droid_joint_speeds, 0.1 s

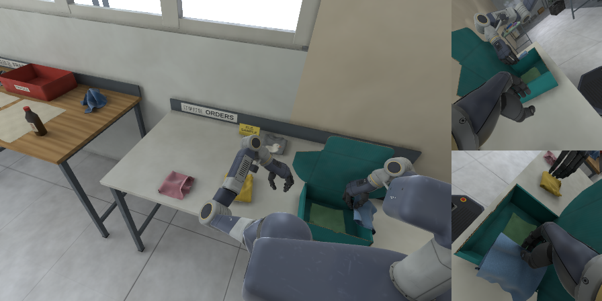R joints 23 73 -66 73 85 -93 -44, 507 -71 136, -6 -24 -97, -2 97 -24, 1, tips 16 40 122, 21 55 125, 4 55 124, -13 52 122, -28 54 110. L joints 56 60 -53 82 100 -102 -61, 457 237 170, -4 -19 -98, -8 98 -18, 28, tips 15 -26 124, 21 -68 126, 4 -69 125, -12 -69 121, -27 -71 109. Torso joints 546. Base. Camera -218 264 923, 71 23 -66, 34 -94 4

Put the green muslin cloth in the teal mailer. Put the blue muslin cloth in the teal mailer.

[-0.29, 0.01, -0.08, -0.20, -0.09, 0.02, 0.11, 1.00, 0.000, 0.000, 0.000, 0.000, 0.000, 0.000, 0.000, 0.000, 0.000, 0.000, 0.000, 0.000, 0.000, 0.000, 0.000, 0.00, 0.00, 0.00, 0.00, 0.00, 0.00, 0.00, 0.71, 0.000, 0.000, 0.000, 0.000, 0.000, 0.000, 0.000, 0.000, 0.000, 0.000, 0.000, 0.000, 0.000, 0.000, 0.000, 0.000, 0.000, 0.000, 0.00]
